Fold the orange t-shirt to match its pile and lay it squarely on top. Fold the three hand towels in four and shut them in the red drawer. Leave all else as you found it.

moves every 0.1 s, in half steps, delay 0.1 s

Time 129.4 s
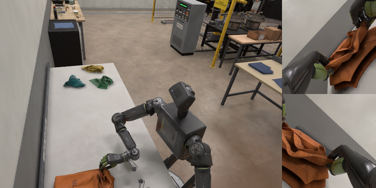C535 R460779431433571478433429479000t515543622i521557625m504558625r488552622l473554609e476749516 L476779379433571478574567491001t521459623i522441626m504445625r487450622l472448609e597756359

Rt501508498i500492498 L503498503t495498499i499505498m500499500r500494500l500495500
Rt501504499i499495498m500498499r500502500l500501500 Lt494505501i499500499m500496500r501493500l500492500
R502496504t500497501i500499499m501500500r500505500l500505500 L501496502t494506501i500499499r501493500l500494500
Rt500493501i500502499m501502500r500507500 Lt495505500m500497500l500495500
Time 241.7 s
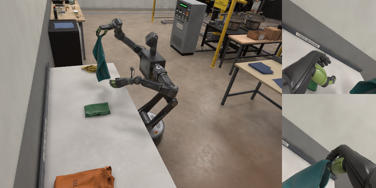C535 R414656692454586479422449464000t514544622i521558625m504559625r488554622l472556609e452676772 L456717603434534567571500570045t515483624i521423625m504423625r487422622l472421610e578714574

hold
R509496496500500500500
hold
hold
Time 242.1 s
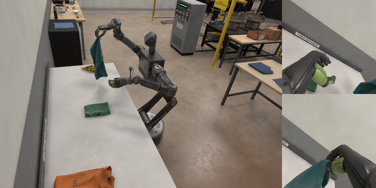C535 R412657692455587479421450464000t514544622i521558625m504559625r488554622l472556609e451675772 L454717603434534567571500570045t515483624i521423625m504423625r487422622l472421610e578713575

hold
hold
R500498504
hold
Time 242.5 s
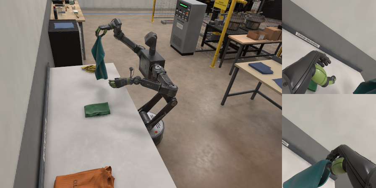C535 R412657692455587479421450464000t514544622i521558625m504559625r488554622l472556609e451676772 L455717603434534567571500570045t515483624i521423625m504423625r487422622l472421610e578714575

R505496502
hold
hold
hold
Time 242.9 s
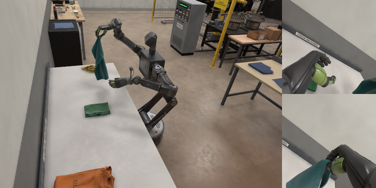C535 R413657692455587479421450464000t514544622i521558625m504559625r488554622l472556609e451675772 L455717603434534567571500570045t515483624i521423625m504423625r487422622l472421610e578713575

hold
hold
hold
hold
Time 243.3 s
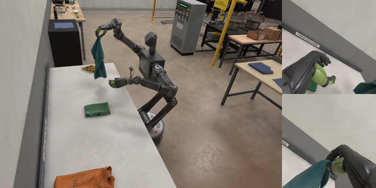C535 R413657692455587479421450464000t514544622i521558625m504559625r488554622l472556609e451675772 L455717603434534567571500570045t515483624i521423625m504423625r487422622l472421610e578713575

hold
hold
hold
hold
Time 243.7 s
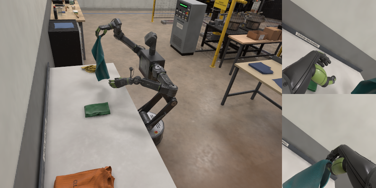C535 R413657692455587479421450464000t514544622i521558625m504559625r488554622l472556609e451675772 L455717603434534567571500570045t515483624i521423625m504423625r487422622l472421610e578713575

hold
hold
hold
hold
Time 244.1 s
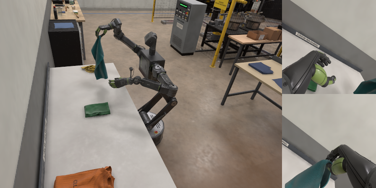C535 R413657692455587479421450464000t514544622i521558625m504559625r488554622l472556609e451675772 L455717603434534567571500570045t515483624i521423625m504423625r487422622l472421610e578713575

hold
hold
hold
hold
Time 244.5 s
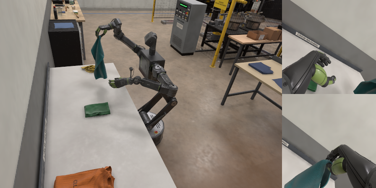C535 R413657692455587479421450464000t514544622i521558625m504559625r488554622l472556609e451675772 L455717603434534567571500570045t515483624i521423625m504423625r487422622l472421610e578713575

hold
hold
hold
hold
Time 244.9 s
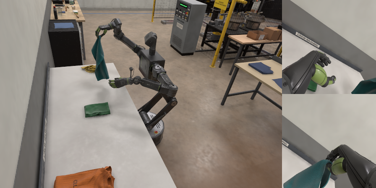C535 R413657692455587479421450464000t514544622i521558625m504559625r488554622l472556609e451675772 L455717603434534567571500570045t515483624i521423625m504423625r487422622l472421610e578713575

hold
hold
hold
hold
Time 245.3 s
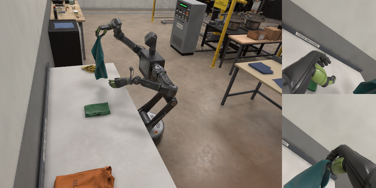C535 R413657692455587479421450464000t514544622i521558625m504559625r488554622l472556609e451675772 L455717603434534567571500570045t515483624i521423625m504423625r487422622l472421610e578713575

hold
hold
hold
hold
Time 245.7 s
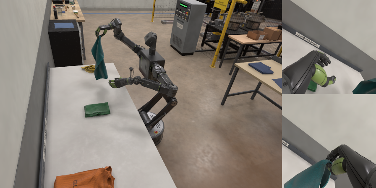C535 R413657692455587479421450464000t514544622i521558625m504559625r488554622l472556609e451675772 L455717603434534567571500570045t515483624i521423625m504423625r487422622l472421610e578713575

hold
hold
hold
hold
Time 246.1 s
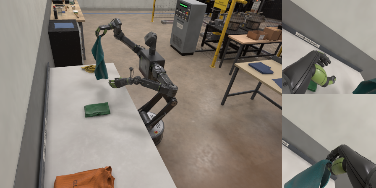C535 R413657692455587479421450464000t514544622i521558625m504559625r488554622l472556609e451675772 L455717603434534567571500570045t515483624i521423625m504423625r487422622l472421610e578713575

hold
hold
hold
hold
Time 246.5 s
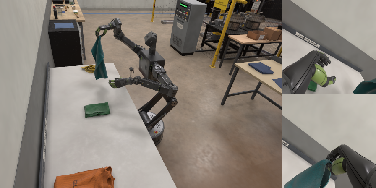C535 R413657692455587479421450464000t514544622i521558625m504559625r488554622l472556609e451675772 L455717603434534567571500570045t515483624i521423625m504423625r487422622l472421610e578713575

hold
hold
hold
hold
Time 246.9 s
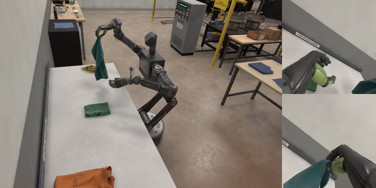C535 R413657692455587479421450464000t514544622i521558625m504559625r488554622l472556609e451675772 L455717603434534567571500570045t515483624i521423625m504423625r487422622l472421610e578713575

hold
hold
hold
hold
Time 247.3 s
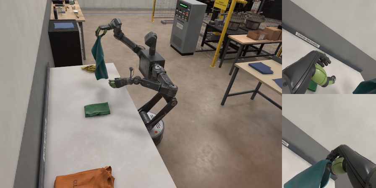C535 R413657692455587479421450464000t514544622i521558625m504559625r488554622l472556609e451675772 L455717603434534567571500570045t515483624i521423625m504423625r487422622l472421610e578713575

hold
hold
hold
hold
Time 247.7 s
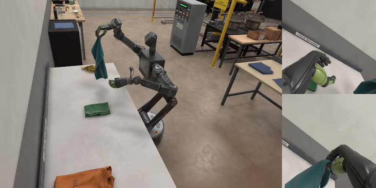C535 R413657692455587479421450464000t514544622i521558625m504559625r488554622l472556609e451675772 L455717603434534567571500570045t515483624i521423625m504423625r487422622l472421610e578713575

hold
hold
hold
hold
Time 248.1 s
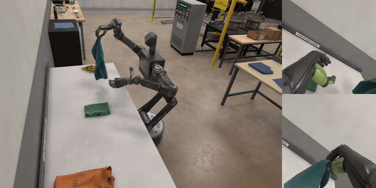C535 R413657692455587479421450464000t514544622i521558625m504559625r488554622l472556609e451675772 L455717603434534567571500570045t515483624i521423625m504423625r487422622l472421610e578713575

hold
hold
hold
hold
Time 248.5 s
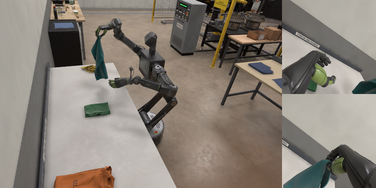C535 R413657692455587479421450464000t514544622i521558625m504559625r488554622l472556609e451675772 L455717603434534567571500570045t515483624i521423625m504423625r487422622l472421610e578713575

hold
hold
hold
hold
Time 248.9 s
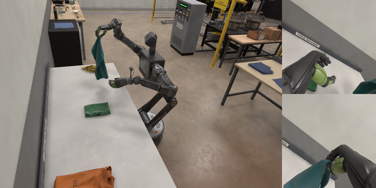C535 R413657692455587479421450464000t514544622i521558625m504559625r488554622l472556609e451675772 L455717603434534567571500570045t515483624i521423625m504423625r487422622l472421610e578713575

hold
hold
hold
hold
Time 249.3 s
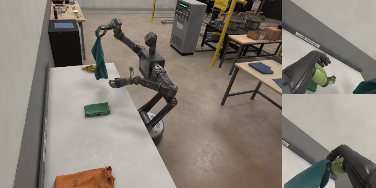C535 R413657692455587479421450464000t514544622i521558625m504559625r488554622l472556609e451675772 L455717603434534567571500570045t515483624i521423625m504423625r487422622l472421610e578713575

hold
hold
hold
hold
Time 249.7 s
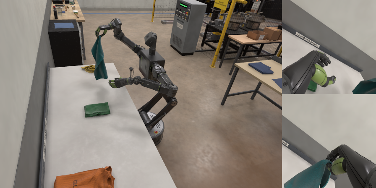C535 R413657692455587479421450464000t514544622i521558625m504559625r488554622l472556609e451675772 L455717603434534567571500570045t515483624i521423625m504423625r487422622l472421610e578713575

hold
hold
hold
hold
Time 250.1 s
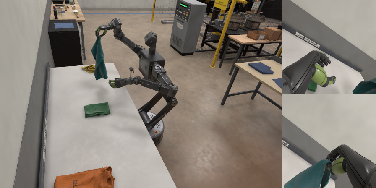C535 R413657692455587479421450464000t514544622i521558625m504559625r488554622l472556609e451675772 L455717603434534567571500570045t515483624i521423625m504423625r487422622l472421610e578713575

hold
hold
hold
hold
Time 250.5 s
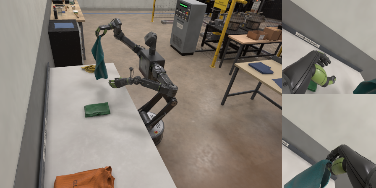C535 R413657692455587479421450464000t514544622i521558625m504559625r488554622l472556609e451675772 L455717603434534567571500570045t515483624i521423625m504423625r487422622l472421610e578713575

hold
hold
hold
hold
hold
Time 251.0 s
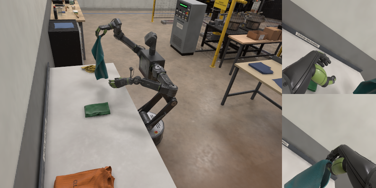C535 R413657692455587479421450464000t514544622i521558625m504559625r488554622l472556609e451675772 L455717603434534567571500570045t515483624i521423625m504423625r487422622l472421610e578713575

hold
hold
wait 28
R502498504500498500500 L502500504
R503496503500494500500 L501502506
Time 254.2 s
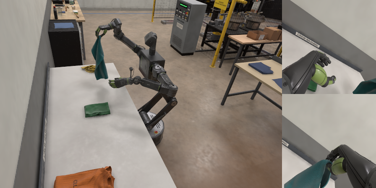C535 R413657692455587479421450464000t514544622i521558625m504559625r488554622l472556609e451675772 L455717603434534567571500570045t515483624i521423625m504423625r487422622l472421610e578713575

R503496503500492500500 L499504507501502502500
R503494503498490501500 L498504510503504501500
R505494502498488501500 L498506510503504501500
R507494501500486500500 L497510512503502503500
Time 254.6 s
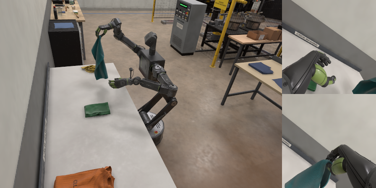C535 R413657692456587476424450459000t514544622i521558625m504559625r488554622l472556609e451676772 L454718604435533568572500569045t515483624i521423625m504423625r487422622l472421610e577714575

R507492501500484500500 L497512512503504503500
R507492501500482500500 L496512515503504503500
R507492501500480500500 L496514515503504503500
R507490501498478501500 L495516518503506503500
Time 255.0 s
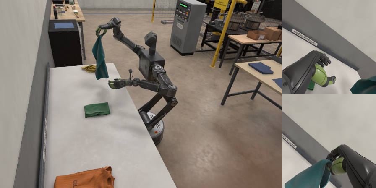C535 R414656691458587472428450452000t514544622i521558625m504559625r488554622l472556609e451678774 L454721606436531570574499567045t515483624i521423625m504423625r487422622l472421610e576714574

R507490501498476501500 L493516518503506503500
R507490501500474500500 L493518518503506503500
R508490499500472500500 L493520518505506502500
R510490498498472501500 L494522520506506504500
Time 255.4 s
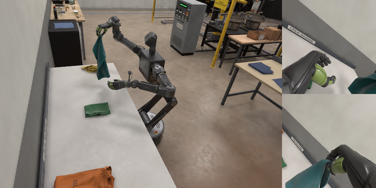C535 R416654690465587465439450439000t514543622i521558625m504559625r488554622l472556609e450680774 L452725610439527574577499564045t515483624i521423625m504423625r487422622l472421610e574715574

R510488498498472501500 L492522521504508505500
R508488499500470500500 L492524521506508504500
R510488498500468500500 L493522523506508504500
R510490498500470500500 L493522523506506504500
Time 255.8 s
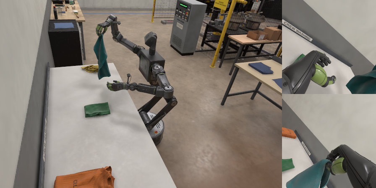C535 R418652689473586458454450427000t515543622i521558625m504559625r488554622l472556609e448682773 L450730614442522579580499560045t515483624i521423625m504423625r487422622l472421610e570717573

R510490498500470500500 L492522521506506504500
R510488498500470500500 L492524521506506504500
R510488498499470498500e498496481 L492524521504508505500
R509490496500470500500e499494478 L492524521504508505500
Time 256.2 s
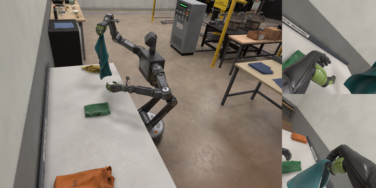C535 R419650688482587453469450419000t515543622i521558625m504559625r488554622l472556609e447683769 L448735618445518582583498556045t515483624i521423625m504423625r487422622l472421610e566721573

R507488497498470501500e498494475 L492520521504506505500
R509488496498472501500 L492520521505506502500
R510490498500474500500 L492520521505506502500e479524503
R508492499500474500500 L493518518504506505500
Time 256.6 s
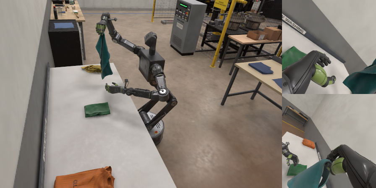C535 R422648686494586450490449414000t515543622i521558625m504558625r488554622l472556609e447682764 L445741623450512586586499550045t515483624i521423625m504423625r487422622l472421610e562726573

R508490499500474500500 L495520518506506504500
R508490499500478500500 L495516518503506503500
R507492497500480500500 L495516518503504503500
R505492498500480500500 L496514515503504503500
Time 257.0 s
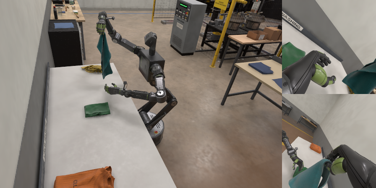C535 R423646685504586450506450414000t516543622i521558625m504558625r488554622l472556609e448679758 L444745627454508588589499546045t515483624i521423625m504423625r487422622l472421610e558730573

R506492499500482500500 L497512512503504501500
R506494499500486500500 L497508512503504501500
R506494499500488500500 L496508511
R505494502500490500500 L498506510501502502500
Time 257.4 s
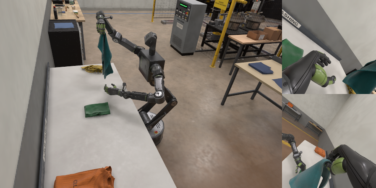C535 R424645684510586451517450415000t516543622i521558625m504558625r488554622l472556609e450675752 L443748629456505590590500544045t515483624i521423625m504423625r487422622l472421610e555732574

R505496502500492500500 L500504509501502502500
R503498503500494500500 L501504506501502502500
R503498503 L500502504
hold
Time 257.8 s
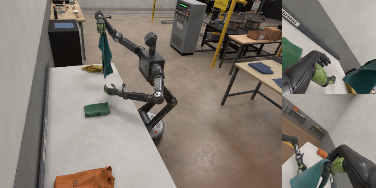C535 R425645684514586452523450417000t516543622i521558625m504558624r488554622l472556609e451672748 L442750630458504591591500542045t515483624i521423625m504423625r487422622l472421610e554734574

hold
hold
hold
hold
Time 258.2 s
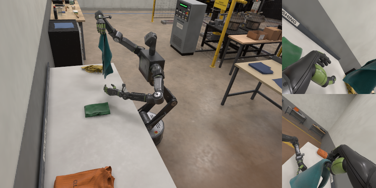C535 R425645684514587452523450417000t516543622i521558625m504558624r488554622l472556609e452672748 L442750630458504591591500542045t515483624i521423625m504423625r487422622l472421610e553734574

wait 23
L494498511500504500500
L484500524502510499500
R502498504 L472502536502516499500
L467502545500522500500r500501500
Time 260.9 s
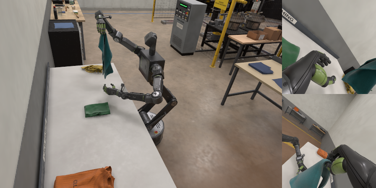C535 R425645684514587452523450417000t516543622i521558625m504558624r488554622l472556609e451672748 L440750634462503593593500538045t515483624i521423625m504423625r487422622l472421610e550733574

L466502548500524500500
L468502547500522500500
L472502545501522502500
L473500547503522501500
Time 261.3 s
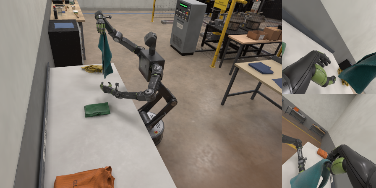C535 R425645684514587452523450417000t516543622i521558625m504558624r488554622l472556609e452672748 L433751642477502597597500523045t515483624i521423625m504423625r488423622l472421610e535730576

L473500547502522499500
L474500546500522500500t500499500i500501500
L478498545500518500500
L483498545500514500500
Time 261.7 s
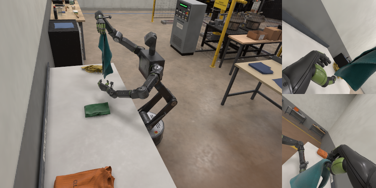C535 R425645684514587452523450417000t516543622i521558625m504558624r488554622l472556609e452672748 L427752653495501600600500505044t515483624i521424625m504423625r488423622l472421610e521728581

L491498550
L501498552
L507498556i500499500
L507498556
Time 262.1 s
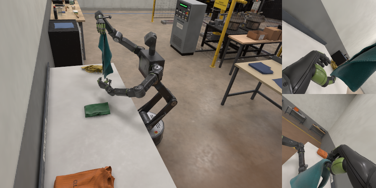C535 R425645684514586452523450417000t516543622i521558625m504558624r488554622l472556609e452672748 L425752663500501600600500500044t515482624i521424625m504423625r488423622l472421610e514729585

L505498557
L504498553
L503498542
L502498530
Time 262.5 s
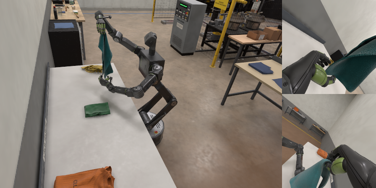C535 R425645684514586452523450417000t516543622i521558625m504558624r488554622l472556609e452672748 L425752675500500600600500500044t515482624i521423625m504423625r488423622l472421610e511733588

L503498516
hold
hold
hold
hold
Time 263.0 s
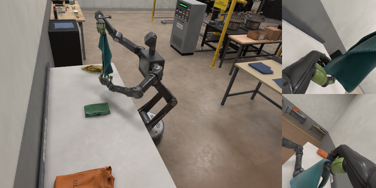C535 R425645684514586452523450417000t516543622i521558625m504558624r488554622l472556609e452672748 L425752678500501600600500500044t515482624i521423625m504423625r488423622l472421610e510735589

hold
hold
hold
hold
Lr500503500l500503500
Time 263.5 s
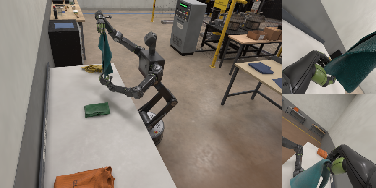C535 R425645684514586452523450417000t516543622i521558625m504558624r488554622l472556609e452672748 L425752678500501600600500500044t515482624i521423625m504423625r488423622l472421610e510735589

Lt500494500i500503500m500502500
Lt500499500i500501500m500501500
Lt500493499i500504499m500502499
Lt500499500i500504500m500504500r500502500l500503500
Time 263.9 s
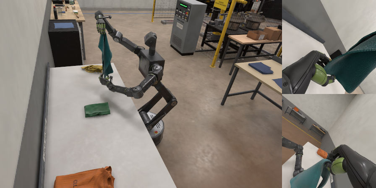C535 R425645684514586452523450417000t516543622i521558625m504558624r488554622l472556609e452672748 L425752678500501600600500500039t515479624i521425625m504424625r488426622l472423610e510735589

Lt500494499i500503500m500502500
Lt501487497i500507499m500504499
Lt500497500i500501500m500501500
Lt500495500i500504500m500503500r500503500l500502500
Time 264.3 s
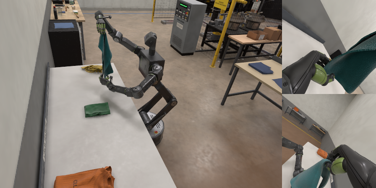C535 R425645684514586452523450417000t516543622i521558625m504558624r488554622l472556609e452672748 L425752678500501600600500500029t516473623i521430625m504428625r488427622l472426610e510735589

Lt499504502i500499501m500499501
Lt500496500i500503500m500502500r500505500l500504500
Lt500501500i500501500m500501500
Lt500494498i500505499m500503499
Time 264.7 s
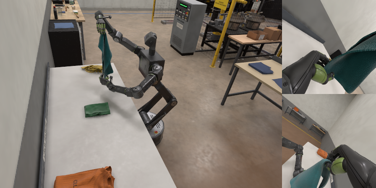C535 R425645684514586452523450417000t516543622i521558625m504558624r488554622l472556609e452672748 L425752678500501600600500500025t515471624i521432625m504429625r488431622l472428610e510735589

Lt500504501i500501500m500503500
Lt500499500i500501500m500501500r500502500l500503500
Lt500502502i500501501m500504501
Lt500498500i500501500m500501500r500502500
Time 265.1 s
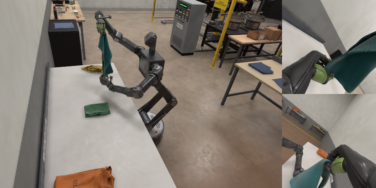C535 R425645684514586452523450417000t516543622i521558625m504558624r488554622l472556609e452672748 L425752678500501600600500500022t515470624i521435625m504432625r488433622l472431610e510735589

Lt501489497i500506498m500503499
Lt500497500i500502500m500501500r500503500l500503500
Lt500493498i500504499m500503499
Lt499504501i500498501m500500501r500504500l500504500
